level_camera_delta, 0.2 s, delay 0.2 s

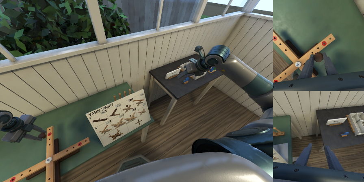R 328 446 514, -9 87 49, 98 0 19, 50. L -604 647 178, -1 100 1, 0 -1 100, 33. Base. Head -16 50. Camera 806, 0 76 65, 100 0 0

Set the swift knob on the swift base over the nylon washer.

R500500500 L562527415499477498490 B500500500
